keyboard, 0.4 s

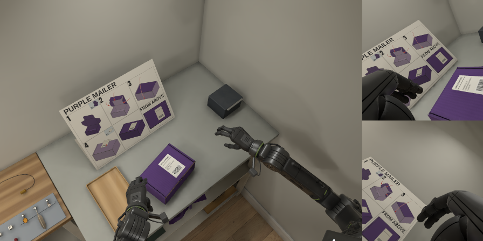R 173 903 525, -58 69 43, -55 -72 42, 50, tips 13 8 104, 20 70 105, 5 70 105, -9 34 55, -18 33 50. L -91 919 318, 18 94 29, 28 23 -93, 81, tips 13 11 103, 18 -88 105, 3 -89 105, -11 -90 102, -24 -88 85. Base. Camera 1101, 2 83 56, 100 -2 0

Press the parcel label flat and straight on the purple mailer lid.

esc
